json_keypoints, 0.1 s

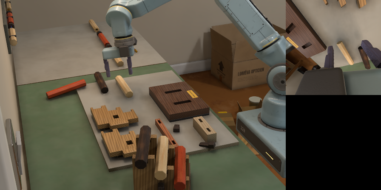R 561 -186 134, -5 19 -98, 94 -32 -11, 65. Camera 906 1202 751, -24 -86 -45, -96 29 -4
{"arm": {"points": [566.7, -208.4, 251.5, 521.1, -172.6, 138.2, 601.1, -199.6, 129.3]}}

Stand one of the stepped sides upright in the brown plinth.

{"arm": {"points": [608.2, -199.6, 219.8, 563.9, -156.3, 108.5, 647.6, -170.2, 102.3]}}
